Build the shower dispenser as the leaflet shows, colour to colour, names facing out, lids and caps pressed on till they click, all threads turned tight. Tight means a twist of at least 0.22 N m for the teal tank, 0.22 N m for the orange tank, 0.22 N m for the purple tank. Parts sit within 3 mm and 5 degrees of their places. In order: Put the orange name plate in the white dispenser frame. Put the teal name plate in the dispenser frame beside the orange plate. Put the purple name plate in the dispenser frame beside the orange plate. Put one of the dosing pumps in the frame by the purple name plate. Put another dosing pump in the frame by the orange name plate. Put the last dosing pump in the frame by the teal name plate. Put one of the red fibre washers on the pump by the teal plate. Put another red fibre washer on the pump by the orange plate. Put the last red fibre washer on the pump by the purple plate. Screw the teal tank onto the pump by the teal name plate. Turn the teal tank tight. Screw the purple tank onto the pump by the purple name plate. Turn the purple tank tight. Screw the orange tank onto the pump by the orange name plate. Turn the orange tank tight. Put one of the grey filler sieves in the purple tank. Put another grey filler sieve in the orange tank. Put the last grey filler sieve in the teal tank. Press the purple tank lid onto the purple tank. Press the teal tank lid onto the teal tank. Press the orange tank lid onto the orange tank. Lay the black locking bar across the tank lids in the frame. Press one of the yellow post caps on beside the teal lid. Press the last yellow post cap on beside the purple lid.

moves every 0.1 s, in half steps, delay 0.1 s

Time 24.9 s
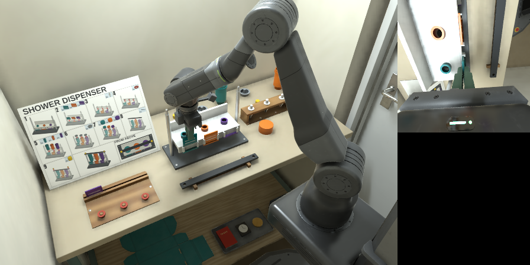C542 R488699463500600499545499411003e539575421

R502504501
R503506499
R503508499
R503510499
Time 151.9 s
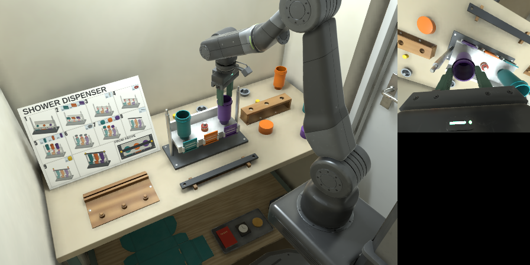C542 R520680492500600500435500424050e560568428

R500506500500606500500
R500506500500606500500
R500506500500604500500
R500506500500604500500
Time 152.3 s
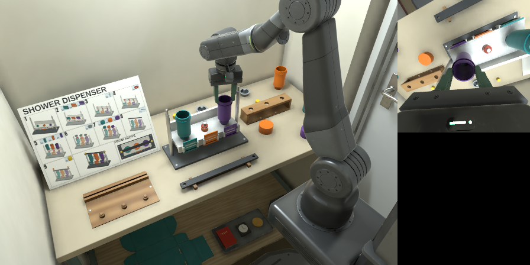C542 R520680492500600500400500503050e560568428

R500506500500606500500
R501506498500606500500
R501506498500606500500
R501506498500606500500
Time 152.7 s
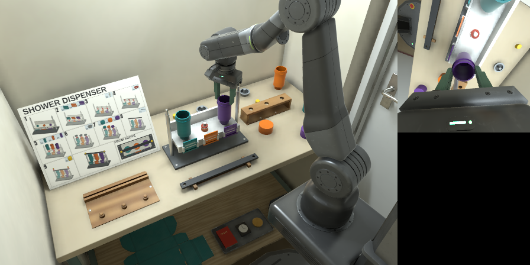C542 R520680492500600500431500572050e560568428

R503506499500604500500
R503506499500604500500
R503506499500606500500
R501506498500606500500
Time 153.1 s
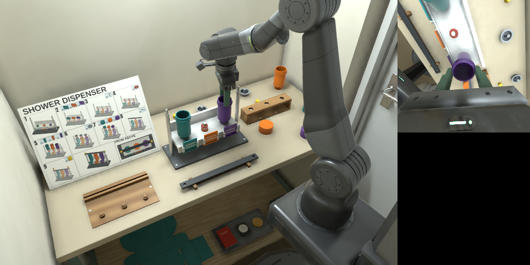C542 R520680493500600500501500600050e560568428

R501506498500598500512
R501506498500562500500
hold
R501506498500504500500
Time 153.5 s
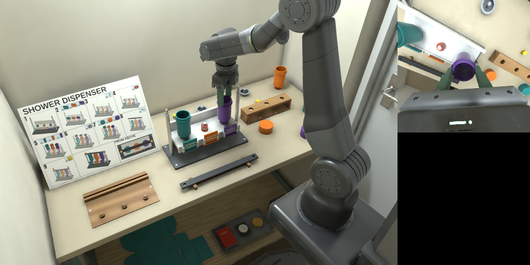C542 R520680493500600500555500584052e560568428

hold
hold
R503498499500494500500
R503498499500456500500
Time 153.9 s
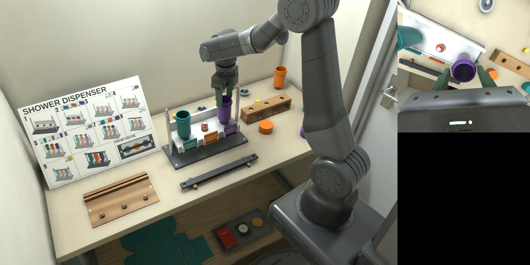C542 R520681493500600500555500583062e560568428

R503498499500418500500
R503498499500400500500
R501500498500396500500
R501500498500396500500
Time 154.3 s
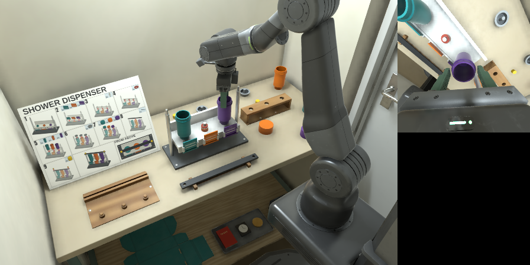C542 R520681493500600500508500600062e560568428

R503498499500396500500
R503498499500396500500
R503498499500396500500
R501500498499396502500
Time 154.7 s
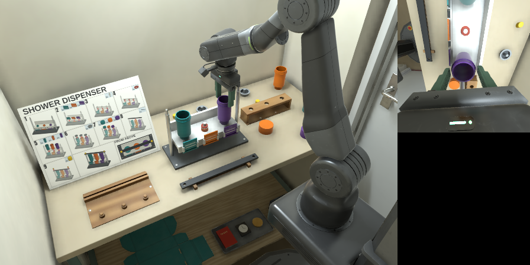C542 R520681493500600500428500569062e560568428

R503500499499396502500
R503498499500396500500
R501498498500396500500
R501498498500396500500
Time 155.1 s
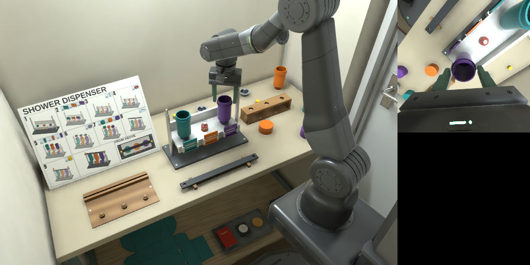C542 R520681493500600500400500508062e560568428

R503500499500396500500
R503500499500396500500
R503498499500398500500
R501498498502398501500
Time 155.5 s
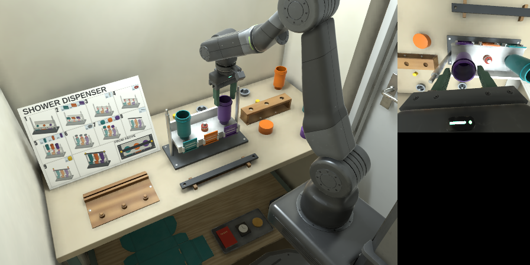C542 R520681493500600500430500428062e560568429

R501498498502396501500
R503498499500396500500
R503498499500396500500
R503500499500396500500
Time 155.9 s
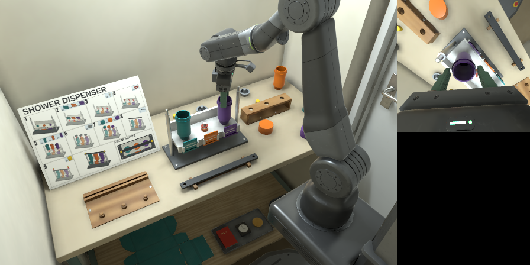C542 R520681493500600500491500400062e560568428

R501500498500396500500
R501500498500396500500
R503498499500396500500
R503498499500396500500
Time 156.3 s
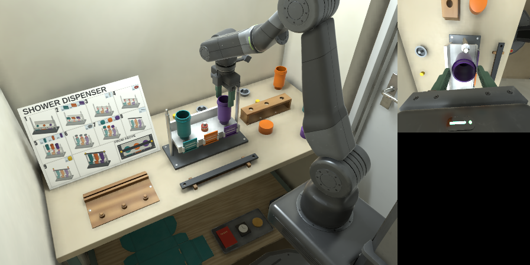C542 R520681493500600500564500423062e560569429

R503498499500396500500
R501498498500396500500
R501498498502396501500
R503500499501396503500
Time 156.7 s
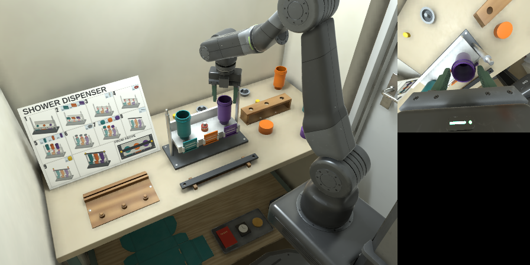C542 R520681493501600500600499500062e560568428

R503500499500404500500
R503498499500440500500
R501498498500478500500
hold
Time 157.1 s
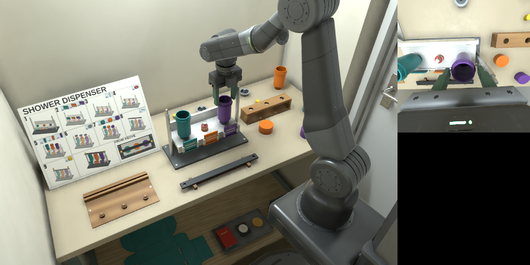C542 R520681493500600500585500552062e560568428

R501500498500500500460
R501498498500500500460
R503498499500502500460
hold
hold
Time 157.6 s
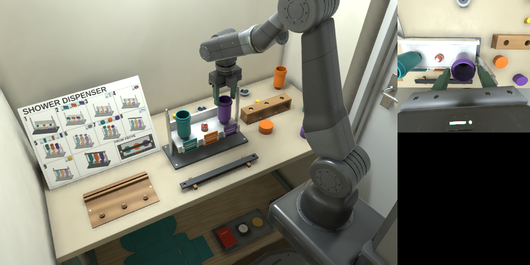C542 R520681493500600500585500553051e560568428

R503498499500500500460
R503498499500500500490
R503498499500500500490
R503498499500500500490
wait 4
R503500499500542500500
R503500499500586500500
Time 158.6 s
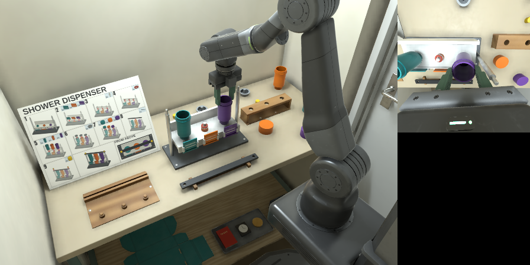C542 R520681493500600500587500550050e560568428

R503500499500602500500
R503500499500604500500
R503500499500604500500
R503500499500604500500
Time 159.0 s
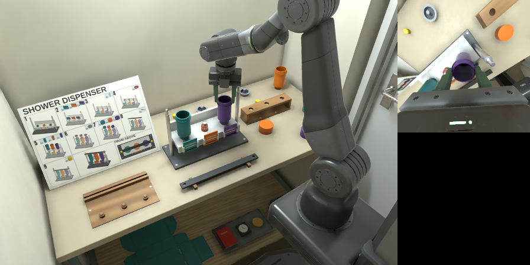C542 R520681493500600500594500467050e560568429

R503500499500604500500
R503500499500604500500
R503500499500604500500
R503500499500604500500
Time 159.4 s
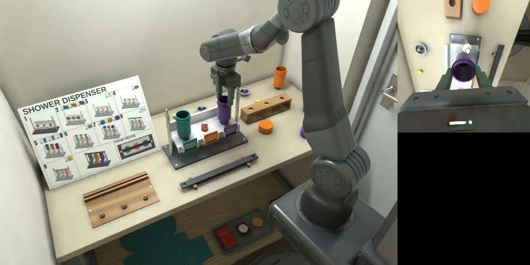C542 R520681493500600500552500415050e560568429

R503500499500604500500
R503500499500604500500
R502500501500604500500
R502500501500604500500
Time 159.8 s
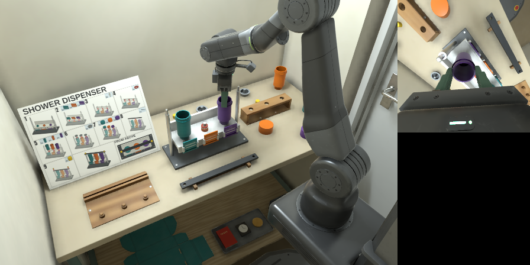C542 R520681493500600500468500405050e560568429

R502500501500604500500
R502500501500604500500
R502500501500604500500
R502500501500604500500
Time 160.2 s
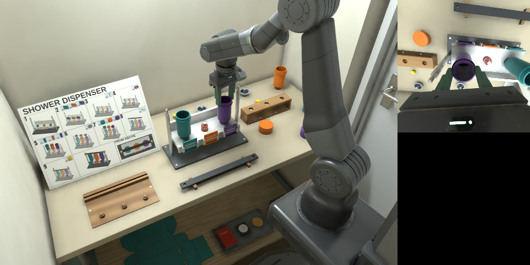C542 R520681492500600500415500447050e560568428

R502500501500604500500
R502500501500604500500
R502500501500604500500
R502500501500604500500
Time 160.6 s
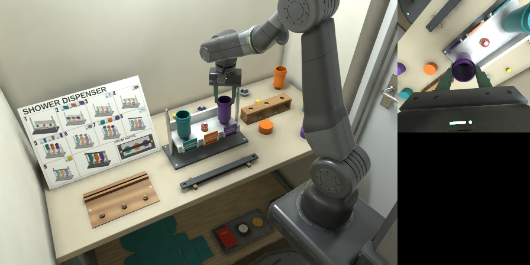C542 R520681492500600500402500522050e560568428

R504500501500604500500
R504500501500604500500
R504500501500604500500
R504500501500604500500
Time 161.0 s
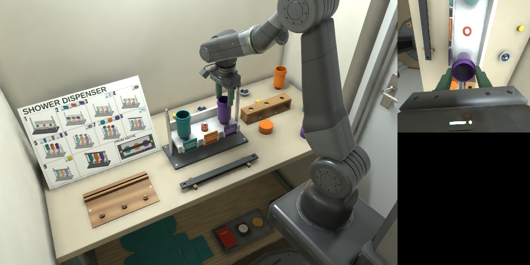C542 R520681493500600500455500589050e560569429

R504500499500604500500
R504500499500604500500
R504500499500604500500
R504500499500598500512
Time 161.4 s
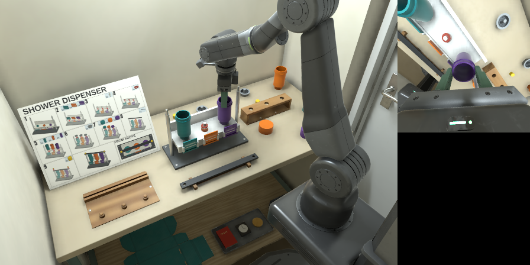C542 R520681493500600500531500595050e560569429

R504500499500562500500
hold
hold
hold
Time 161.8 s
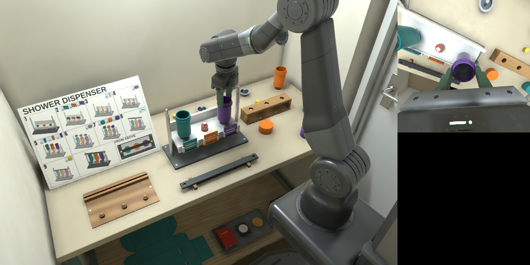C542 R520682493500600500556500583058e559569429

hold
R501498498500492500500
R501498498500456500500
R501498498500418500500
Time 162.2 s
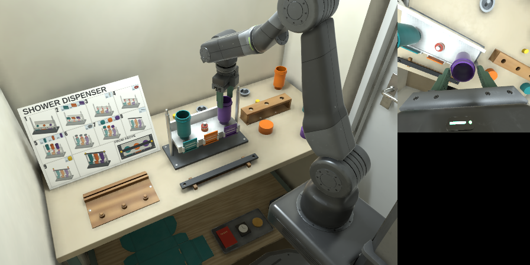C542 R520682493500600500543500590062e559569429

R501498498500400500500
R501498498500396500500
R503498499500396500500
R503500499499396502500
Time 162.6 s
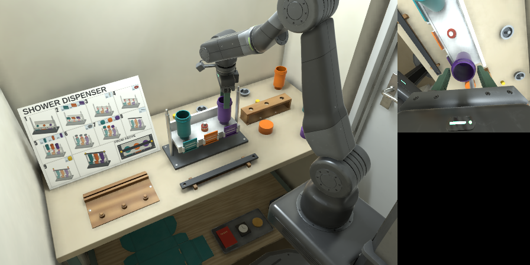C542 R520681493501600500469500595062e559569429

R503500499499396502500
R501498498500396500500
R501498498500396500500
R501498498500396500500
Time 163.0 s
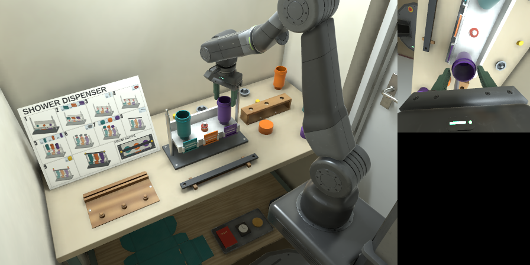C542 R520682493500600500411500545062e560569429

R503498499500396500500
R503498499500396500500
R501500498500398500500
R501500498500398500500
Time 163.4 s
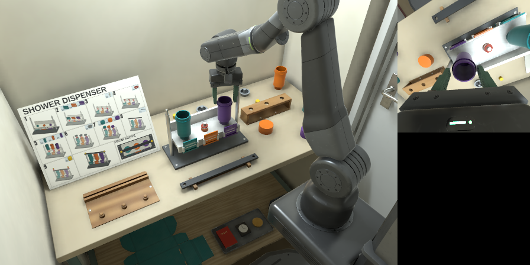C542 R520682493500600500405500470062e559569429

R501498498500396500500
R503498499500396500500
R503498499500396500500
R503500499500396500500
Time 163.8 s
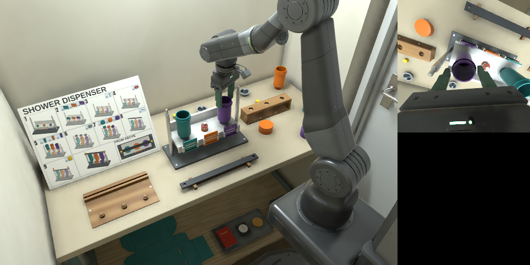C542 R520682493500600500445500416062e559569429

R501500498500396500500
R501498498500396500500
R501498498500396500500
R503498499499396502500
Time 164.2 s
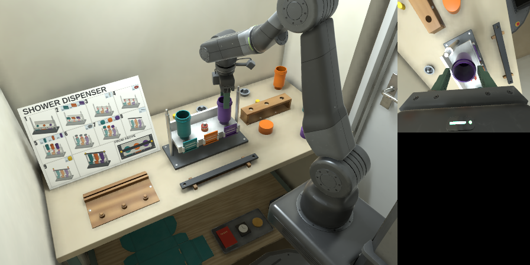C542 R520682493501600500520500402062e559569429

R503498499499396502500
R503498499502396501500
R501498498502396501500
R501500498500396500500
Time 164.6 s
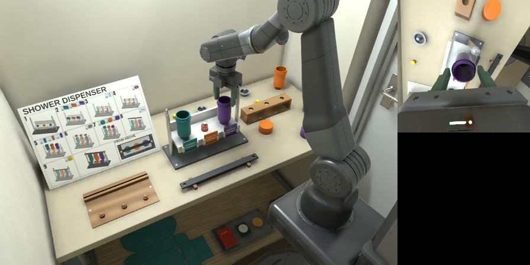C542 R520682493500600500583500445062e560569429

R503500499500396500500
R503498499500396500500
R503498499500396500500
R501498498500404500500
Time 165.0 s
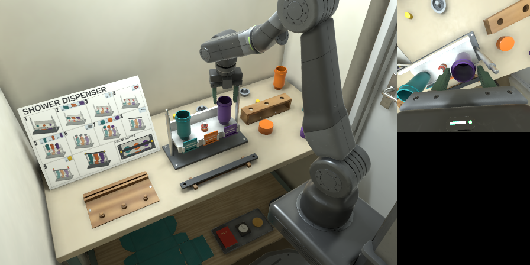C542 R520681493500600500598500520062e559569429

R501498498500440500500
hold
hold
R503500499499500502460
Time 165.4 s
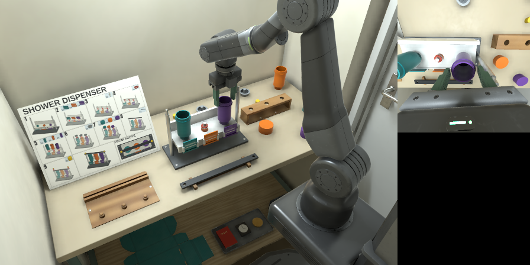C542 R520681493501600500585500553062e559569429

R503500499499500502460
R503498499500500500460
R501498498
R503498499500500500490
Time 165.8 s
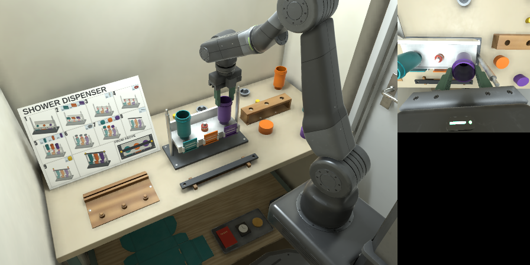C542 R520682493500600500585500553050e559569429

R503498499500500500490
R503498499500500500490
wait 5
R503498499500544500500
R503498499500588500500
R503498499500602500500
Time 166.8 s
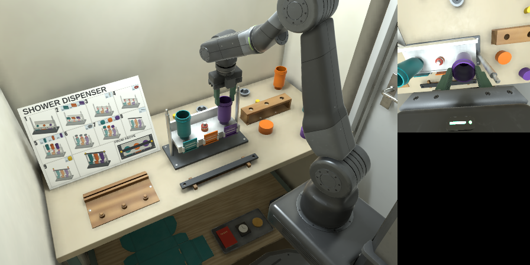C542 R520682493500600500597500524050e559569429

R503498499500602500500
R503498499501604498500
R503498499501604498500
R503498499500604500500
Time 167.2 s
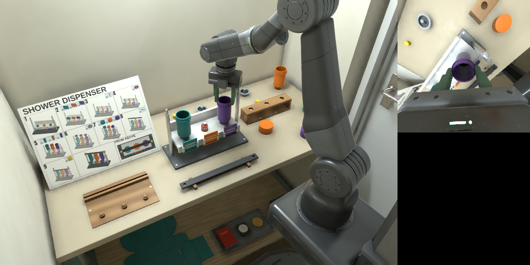C542 R520682493500600500591500458050e560569429

R503498499500604500500
R503498499500604500500
R503498499500604500500
R503498499500604500500
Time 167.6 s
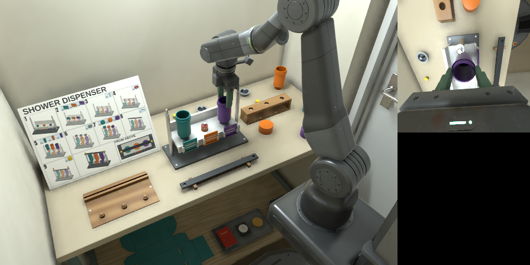C542 R520682493500600500535500406050e560569429

R503498499500604500500
R503498499500604500500
R502498501500604500500
R502498501500604500500
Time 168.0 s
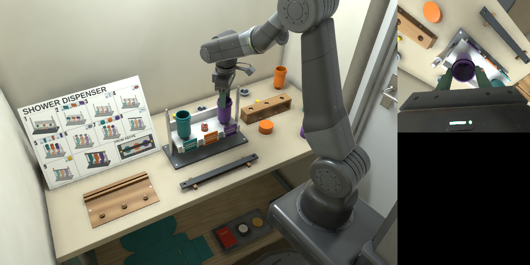C542 R520682493500600500450500413050e560569429

R502498501500604500500
R502498501500604500500
R502500501500604500500
R502500501500604500500
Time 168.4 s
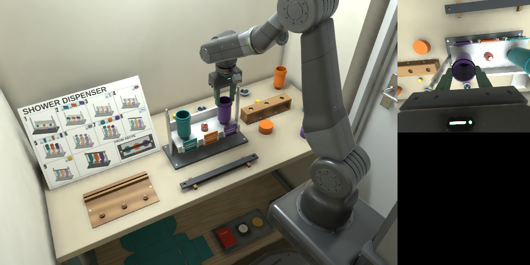C542 R520682492500600500404500474050e559569429

R502500501499604502500
R502500501499604502500
R502500501499604502500
R504500501499604502500
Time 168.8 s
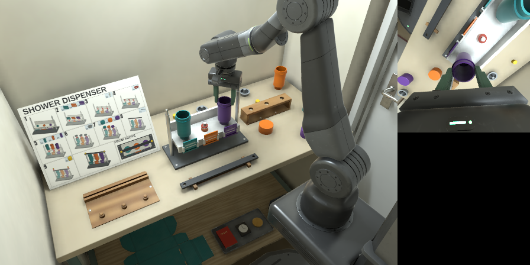C542 R520682492500600500409500540050e559569429

R504500501500604500500
R504500501500604500500
R504500501500604500500
R504500499500606500500
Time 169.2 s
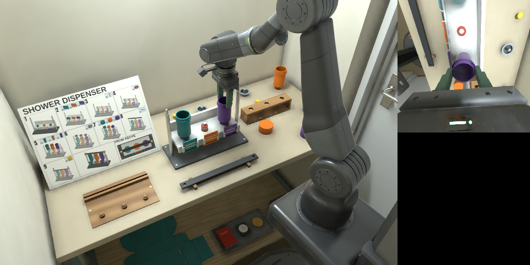C542 R520682493500600500473500596050e559569429

R504500499500606500500
R504500499500604500500
R504500499500596500512
R504498499500560500500
